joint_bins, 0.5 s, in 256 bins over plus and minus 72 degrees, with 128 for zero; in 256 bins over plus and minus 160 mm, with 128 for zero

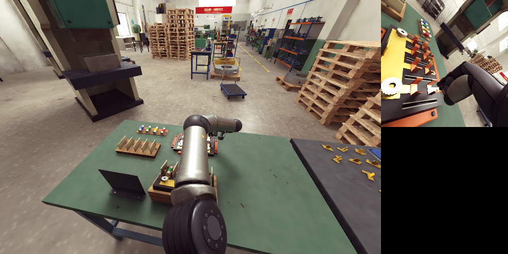R joints 132 73 -97 69 116 -81 -112, 50 -708 915, 23 -10 -97, 74 -63 24, 0, tips 18 37 67, 15 38 104, 5 36 63, -8 34 56. Torso joints 772. Base. Head -80 38. Camera 64 -88 1458, 14 -78 -62, -98 -17 0

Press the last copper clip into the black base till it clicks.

129 122 133 150 128 125 111 0 128 128 128 128 129 128 128 128 128 128 128 128 128 128 128 128 128 128
